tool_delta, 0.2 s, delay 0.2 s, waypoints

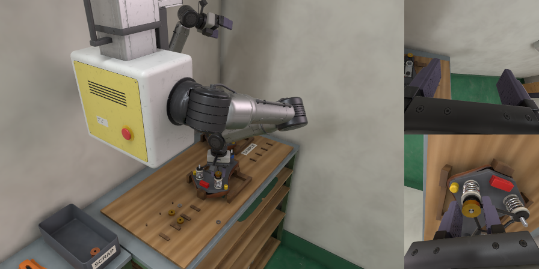R 61 821 1065, 0 100 0, -99 0 11, 36. L 85 281 1381, 84 39 39, 54 -49 -68, 94. Base. Camera 972, -1 51 86, 100 1 0

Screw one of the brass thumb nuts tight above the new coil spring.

R500500500500500406500 L500500500 B500500500
